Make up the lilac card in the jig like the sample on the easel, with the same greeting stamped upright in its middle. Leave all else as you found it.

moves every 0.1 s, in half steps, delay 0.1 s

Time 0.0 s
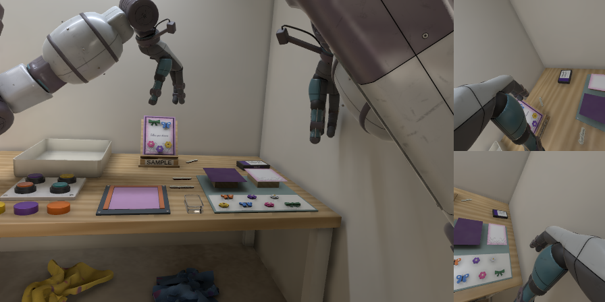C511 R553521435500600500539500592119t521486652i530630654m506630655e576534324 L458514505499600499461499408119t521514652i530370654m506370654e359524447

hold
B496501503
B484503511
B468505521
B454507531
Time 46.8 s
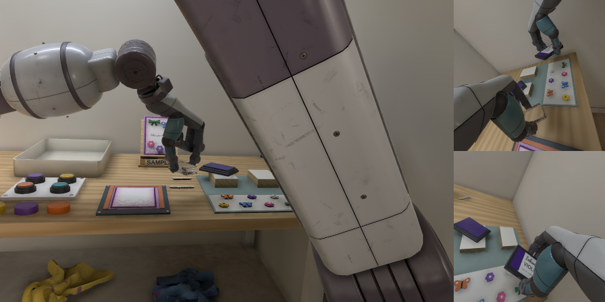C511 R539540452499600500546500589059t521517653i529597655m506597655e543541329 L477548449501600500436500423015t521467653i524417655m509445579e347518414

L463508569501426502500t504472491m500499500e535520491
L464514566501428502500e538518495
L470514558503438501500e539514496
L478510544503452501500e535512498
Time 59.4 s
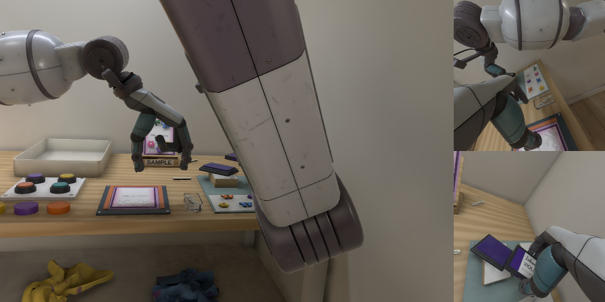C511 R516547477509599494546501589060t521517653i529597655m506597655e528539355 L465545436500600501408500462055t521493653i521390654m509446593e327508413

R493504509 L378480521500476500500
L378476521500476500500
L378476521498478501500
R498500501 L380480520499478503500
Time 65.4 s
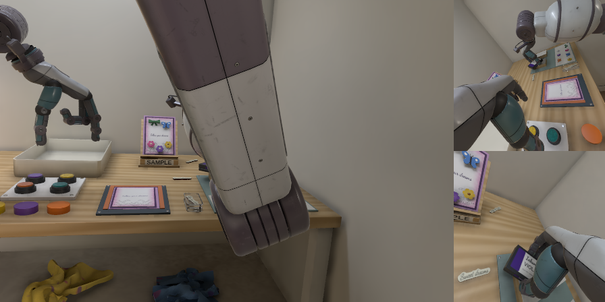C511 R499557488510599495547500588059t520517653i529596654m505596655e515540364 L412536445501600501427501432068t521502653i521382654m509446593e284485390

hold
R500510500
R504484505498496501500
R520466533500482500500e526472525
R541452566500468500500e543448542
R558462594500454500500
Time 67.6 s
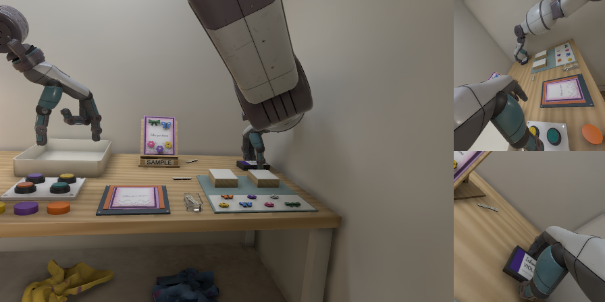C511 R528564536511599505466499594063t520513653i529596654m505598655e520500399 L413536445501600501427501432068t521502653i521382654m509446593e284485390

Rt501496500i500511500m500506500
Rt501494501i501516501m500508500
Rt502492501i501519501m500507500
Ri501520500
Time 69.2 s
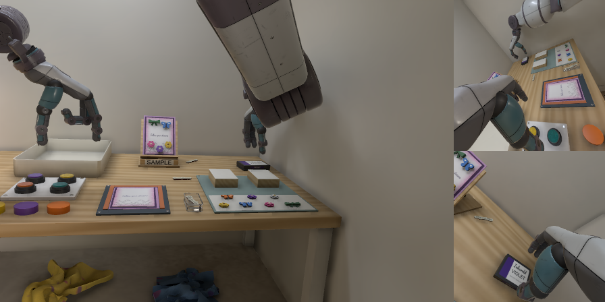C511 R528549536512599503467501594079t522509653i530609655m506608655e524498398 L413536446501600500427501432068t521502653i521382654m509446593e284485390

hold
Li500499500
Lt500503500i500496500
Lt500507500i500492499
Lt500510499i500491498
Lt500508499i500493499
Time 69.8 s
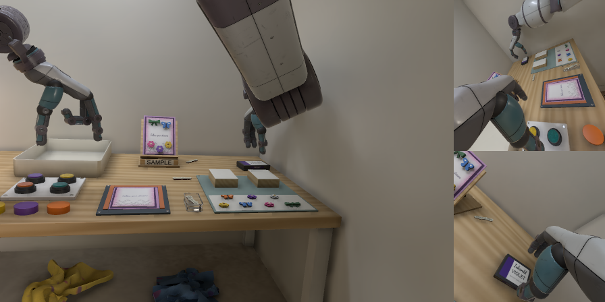C511 R528549536512599503467501594079t522508653i530608654m506608654e524498399 L413536446500600500427501432074t521506653i521377654m509446593e284485390

Li501496499
hold
hold
hold
hold
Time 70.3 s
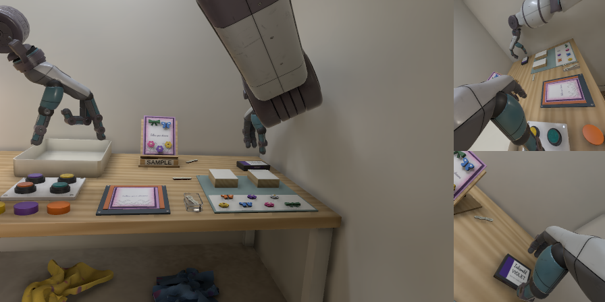C511 R528549536512599503467501594079t522508653i530608654m506608654e524498399 L413536446500600500427501432085t521514652i522371653m509446593e284485390

hold
R504498471500504500500 L528506501500504500500t500493501i499510502
R508494440499510503500 L562510501500508500500t500489501i499513502
R517494407499516504500 L597516499500512500500t500488501i500514501
R521488388500518506500e569580396 L619518499501514502500t500489500i500512500
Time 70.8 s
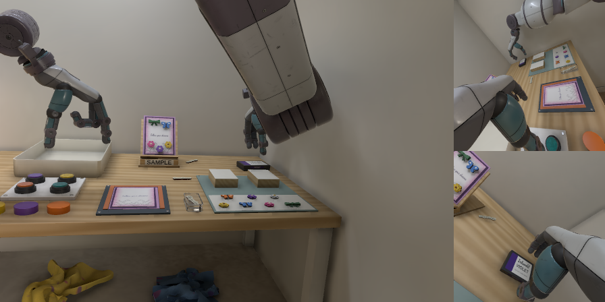C511 R528549528511599503471501596079t522508653i530608654m506608654e528504393 L420538446501600500424501435071t521505653i521382654m509446593e288489393

R522488373498520507500 L630522502500516500500t500489500i500511500
R521488369498520507500 L630522502502516499500t500489500i500510497e613552565
R519488370498522507500 L628522502502516499500t500491498i501510491e613542559
R518488368496522508500 L628522502502516499500t501490492i502510486e615538554
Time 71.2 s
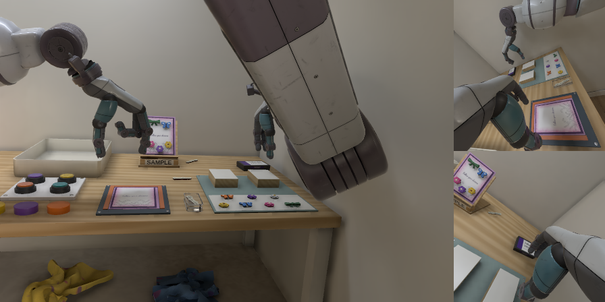C511 R533546503508600502484499599079t522508653i530608654m506608654e541520371 L446542446500600500417500444050t521491653i521397653m509446593e309501406

R521488369496520508500 L630520502501516497500t502489484i503509484e619536546
R522492368496518508500 L632522499501516497500t502490483i501503492e619532540
R525496370498518507500 L632522501502516499500t501495490i501502496e619524535
R525498370498516505500 L630522502502516499500t500498498e620518531
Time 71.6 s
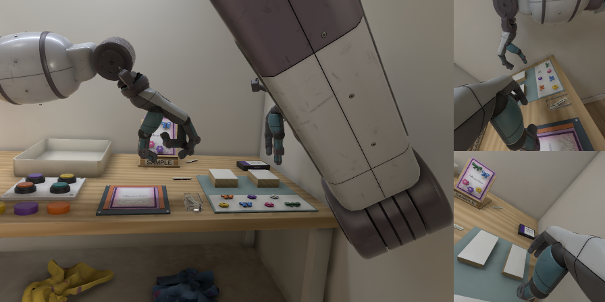C511 R536544476503600501498499600079t522508653i530608654m506608654e549529348 L473546446501600500411501454031t524477636i524407637m509446593e333508416

R527506369498514505500 L630522502501514497500t500496500i501505498m500500498e620514525
R531512369497510503500 L628522502501514497500t500499498i500501499m500500501
R534518371499508503500 L628522502501516497500t500497498i500503499m500500499
R537524374 L630522502501516497500t501501498i500498500m500500501
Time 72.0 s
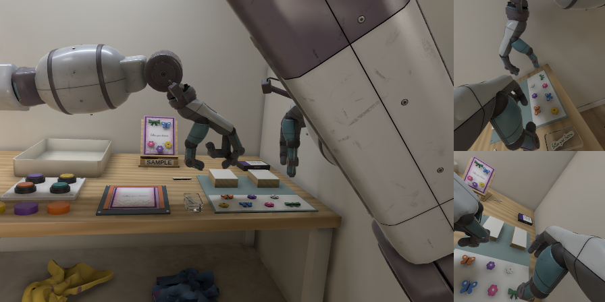C511 R542545450501600501507499600079t522508653i530608654m506608654e556533323 L499551447501600500407501463027t524475634i525410635m509446592e358511422

R540530375e518492362 L630522502501516497500t500501499
R540532377e512486362 L630522502501516497500
R539534379e504482365 L625522504501514497500
R536530389498502501500 L618520504501514497500
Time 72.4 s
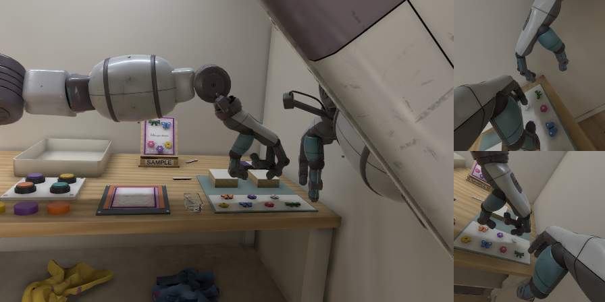C511 R551551422501600501509499600079t522508653i530608654m506608654e560531287 L529555447502600500403501476028t524475633i525408635m509446593e390510423

R529524411 L594518502501512497500
R522518437498500501500 L566512501501508497500
R511510466 L534506505
L512504504
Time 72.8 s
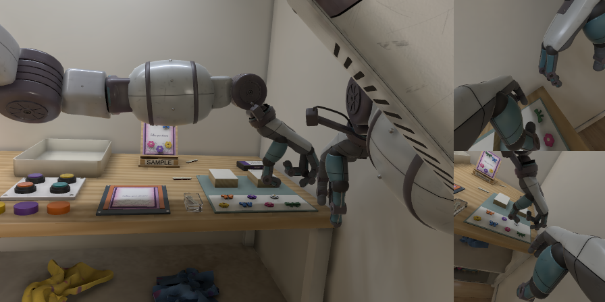C511 R555555408500600501509499600079t522508653i530608654m506608654e559528273 L544558447502600500402502482028t524475633i525408635m509446593e404508421

R499500498
hold
hold
hold
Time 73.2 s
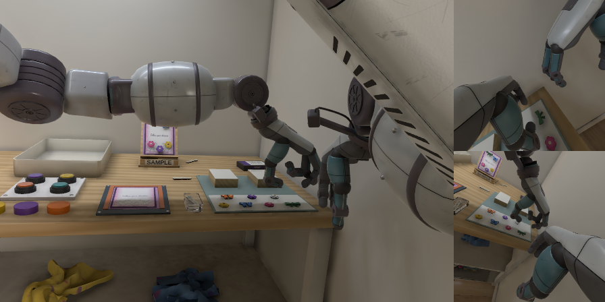C511 R555555408500600501509499600079t522508653i530608654m506608654e559527271 L544558447503600500402503482028t524475633i525408635m509446593e405508421

hold
L500500500
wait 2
L503526490500496500500
L503550486500494500500e503520486
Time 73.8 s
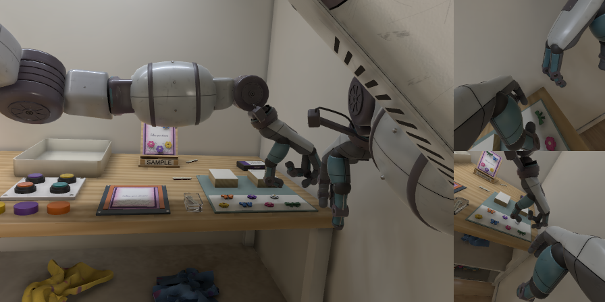C511 R555555408500600500509500600079t522508653i530608654m506608654e559527271 L544558447503600500402503482028t524475633i525408635m509446593e405508421

L503560486501494502500e503522484
L501542496e501514491
L499526498e500510494
Le499504496
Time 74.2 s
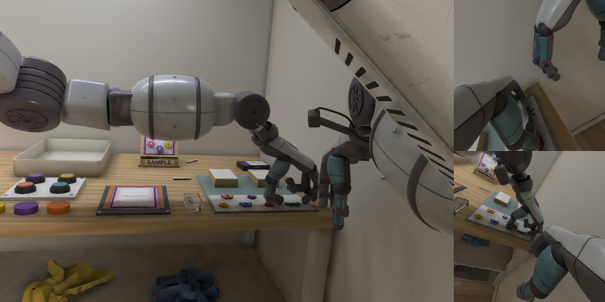C511 R555555408500600500509500600079t522508653i530608654m506608654e559527271 L545568445502600501402502478028t524475633i525408635m509446593e406512418

hold
R501502502
hold
Lt500497501i500503501
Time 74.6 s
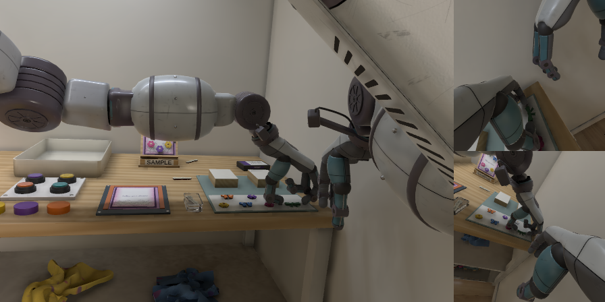C511 R555555408500600500509500600079t522508653i530608654m506608654e559527271 L545568445501600501402501478028t524475633i525408635m509446593e407512418

Lt500496501i500505501
Lt500495500i500505500
Li500506500
Lt501496500i501506500
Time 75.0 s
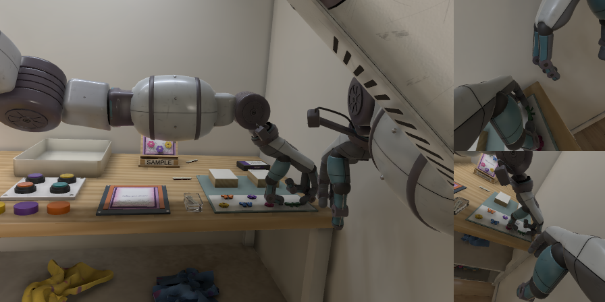C511 R555555408500600500509500600079t522508653i530608654m506608654e559527271 L545568445501600501402501478023t524472633i525413636m509446593e407512418

Lt500497500i500500499
Lt500497500i500499499
Lt501496500
Lt501496500
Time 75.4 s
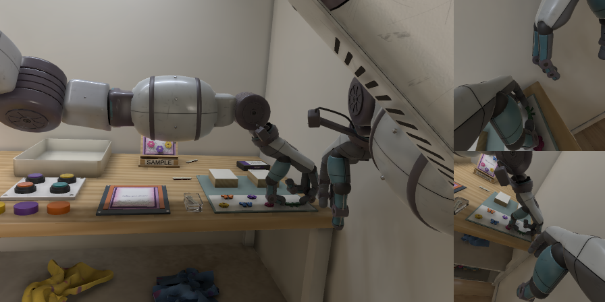C511 R555555408500600500509500600079t522508653i530608654m506608654e559527271 L545568445501600501402501478019t523469633i525414635m509446593e407512418

Lt501496500
hold
Lt501500500i500502500
Lt501499499i501504499m500500496
hold
L500502500t501497499m500500496
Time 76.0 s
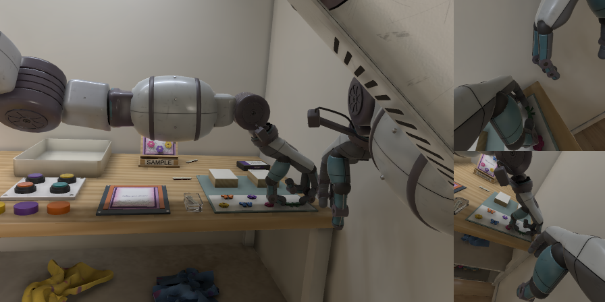C511 R555555408500600500509500600079t522508653i530608654m506608654e559527271 L545568445501600501402502479017t524468633i525415635m509445591e406512418

L500498500m500500496
L500494500m500500496
L500490500m500500496
L500480500t500499500i499501500m500500497
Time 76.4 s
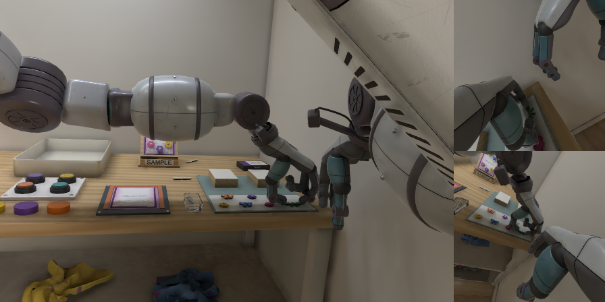C511 R555555408500600500509500600079t522508653i530608654m506608654e559527271 L545568445502600501402502478016t524467633i526416635m509445585e406512418

L500466500i500501500m500500499
L479456501t500499500
L442454504m500500501
L401462508e399498526
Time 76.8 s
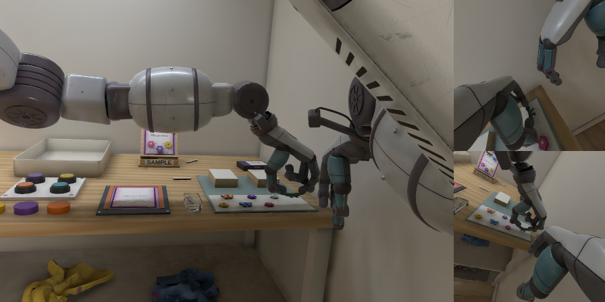C511 R556555408500600501509499600079t522508653i530608654m506608654e559527271 L541560445502600501402502478015t524466633i526416635m509445584e401510421

L376474509m500500501e376502522
L363486509t500498500i500502500e364504513
L360492508t500498499e363504503
L360494508t500497499i500503499m500500499e363498497
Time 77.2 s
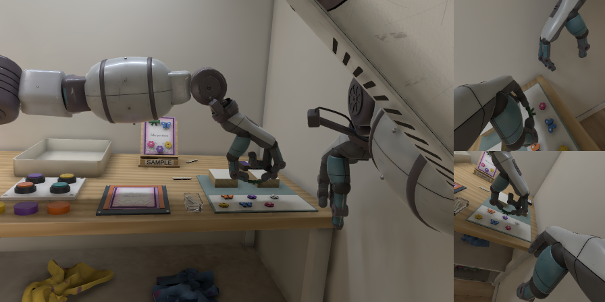C511 R555555408500600501509499600079t522508653i530608654m506608654e559527271 L518556447503600502402503478015t524466633i526416635m509445585e382511424

L360498508m500500498e365494492
L359504509m500500497e367492485
L359510509e368490478
L361512510e370484471
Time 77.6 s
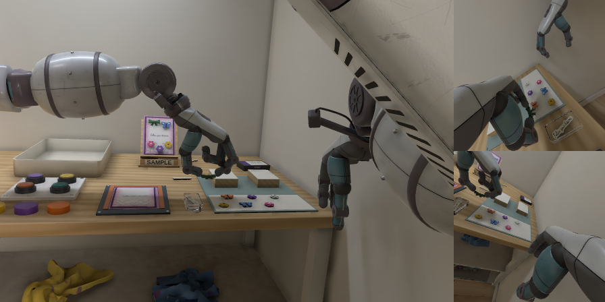C511 R555555408500600501509499600079t522508653i530608654m506608654e559527271 L486556449503600502402503478015t524466633i526417635m509445582e348510421

L360516508m500499499e373480465
L362520507498502501500e377478460
L365522509t500497499e384474457
L384518508e402472459
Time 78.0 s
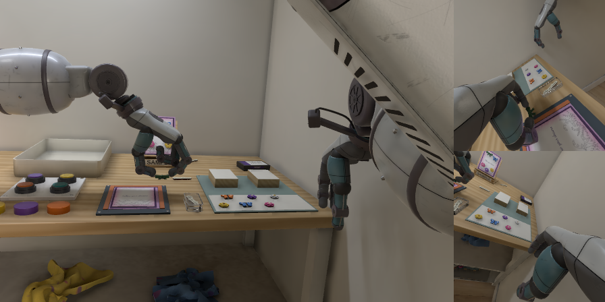C511 R555555408500600501509499600079t522508653i530608654m506608654e559527271 L462559450503600501402503479015t524465633i526417635m509444581e328507415

L411514507
L444510505i500503499
L475506503t500499500i500502500
L494500502i500501500m500501502
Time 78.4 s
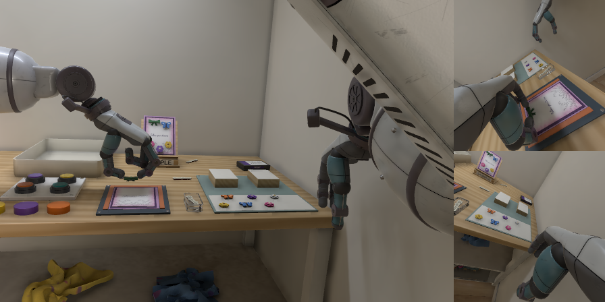C511 R555555408500600501509499600079t522508653i530608654m506608654e559527271 L446561451503600501402503479014t524465633i526417635m509444581e312502408

L500500500i500501500m500501503
hold
Lm500500502
hold
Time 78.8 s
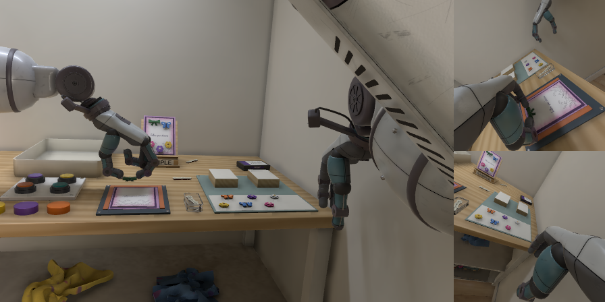C511 R555555408500600500509500600079t522508653i530608654m506608654e559527271 L445561451502600500402503479014t524465633i526417635m509445584e312502408

L500502500t500498499
L497520499500504500500i500502499
L497536497500508500500
L497538497
L498528501
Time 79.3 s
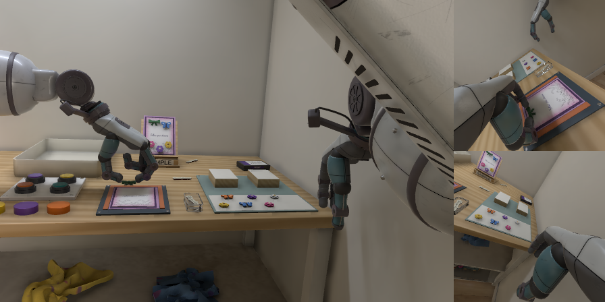C511 R555555408500600500509500600079t522508653i530608654m506608654e559527271 L445565451502600500402502482014t524465633i526417635m509445585e312503407

L500516500
hold
hold
Li500502500
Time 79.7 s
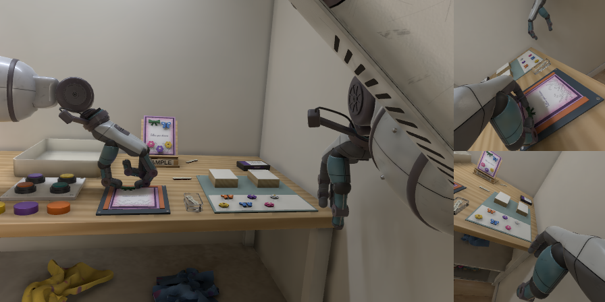C511 R555555408500600500509500600079t522508653i530608654m506608654e559527271 L445568451503600500402503482014t524465633i526417634m509445585e312504407

hold
L500500500m500500499
Lm500500498
hold
hold
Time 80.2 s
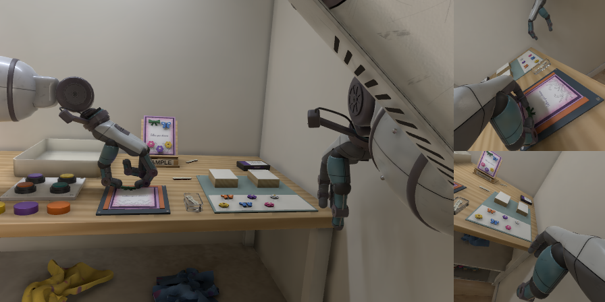C511 R555555408500600500509500600079t522508653i530608654m506608654e559527271 L445568451503600500402503482014t524466633i526417635m509445584e312504407

L500500500
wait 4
Lt500499500i500501500
Lt500501500i500499500
hold
Lt500502500i500498500
Lt500502500i500498500
Lt500505500i499496500
Lt500509502i499494500m500500503
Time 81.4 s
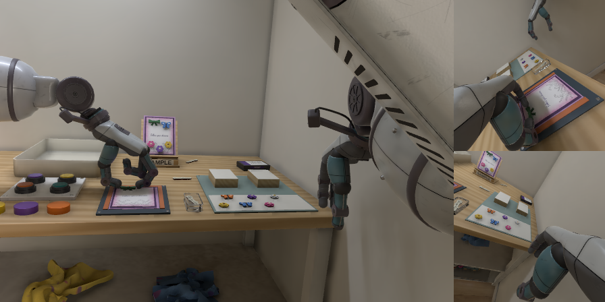C511 R555555408500600500509500600079t522508653i530608654m506608654e559527271 L445568451502600500402502482017t524467633i526415635m509445583e312504407

Lt500508501m500500506
Lt501503500m500500507
L500498500t500500499m500500506
L495488498m500500504
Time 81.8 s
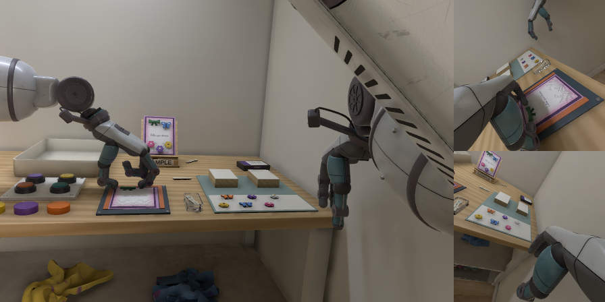C511 R555555408500600500509500600079t522508653i530608654m506608654e559527271 L445568451502600500402502482027t524475634i525409635m509446589e312504407

L485480495
L470484488
L461500486m500500501
L471514489
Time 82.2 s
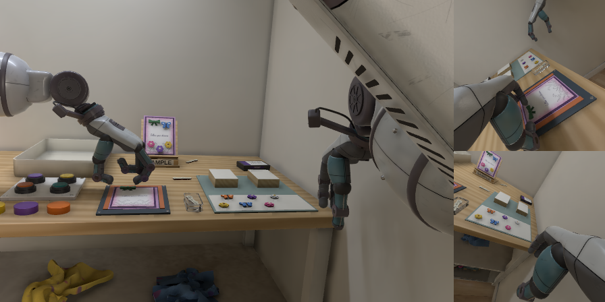C511 R555555408500600500509500600079t522508653i530608654m506608654e559527271 L440565449502600500402502482027t524474633i525409635m509446592e308502404

L486518497
L498514501
hold
L500506500501500502500
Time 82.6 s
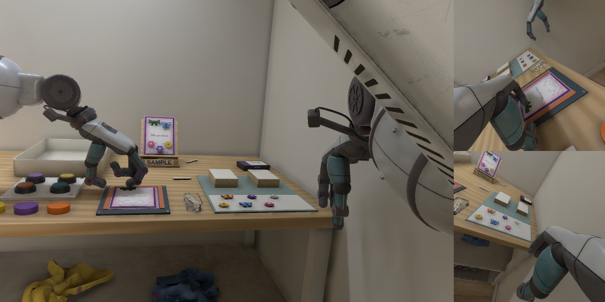C511 R555555408500600501509499600079t522508653i530608654m506608654e559527271 L438567449503600500402503482026t524474633i525410634m509446593e306502403

hold
hold
L500502500i499499502
L502478499500502500500t500496500i500503501
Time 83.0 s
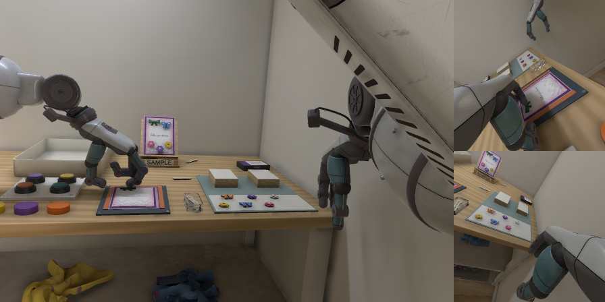C511 R555555408500600500509500600079t522508653i530608654m506608654e559527271 L438567449503600501402503482026t524474633i525410634m509446593e306502403

L512454498500506500500t500495500i500504501
L551446494501526502500i500505500
L593460487501548502500t500497500i500504500
L622476485499564503500
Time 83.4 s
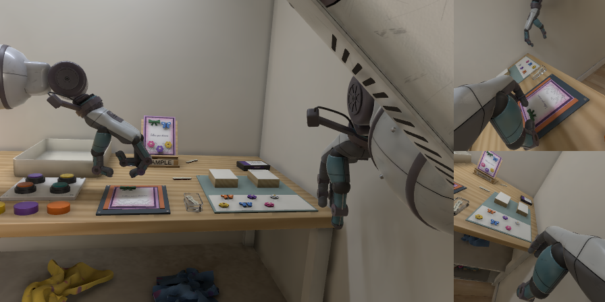C511 R555555407500600500509500600079t522508653i530608654m506608654e559527271 L447558447503600501400503499019t524470633i525415635m509446593e314501410

L629484485498568501500t500502500i500501500e639504579
L631488485498568501500t501499499i501504499m500500498
L628490483500568500500t500501500i500501500m499500500
L629494481500568500500m500500501
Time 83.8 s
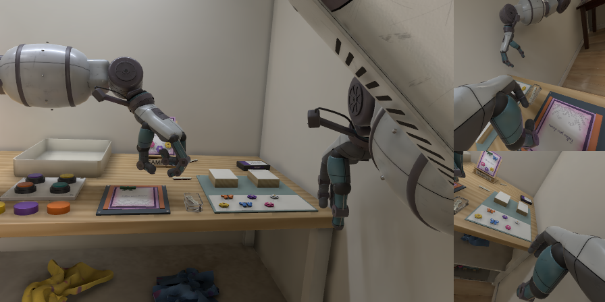C511 R555555408500600500509500600079t522508653i530608654m506608654e559527271 L473555444502600499411502546017t524469633i526418635m508446592e344502425

L629500481500568500500t500499501i500498501m500500501
L632508482501568502500t500498500i500499500e689484527
L630512483501568502500e695474514
L625514482502566499500e695470499
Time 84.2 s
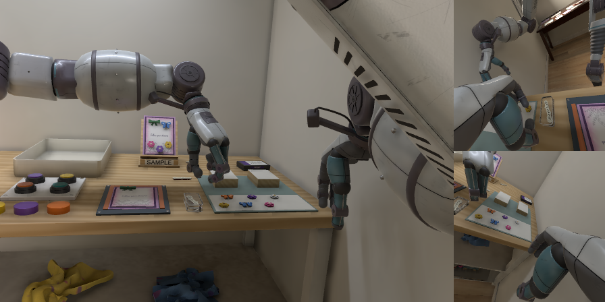C511 R555555408500600500509500600079t522508653i530608654m506608654e559527271 L496556441501600498438503578017t524468633i526416635m508446593e372501430

L617514483502562499500e687466483
L593510486503548501500e655456482
L566508489503534501500e612452487
L533504497502518499500e559464498
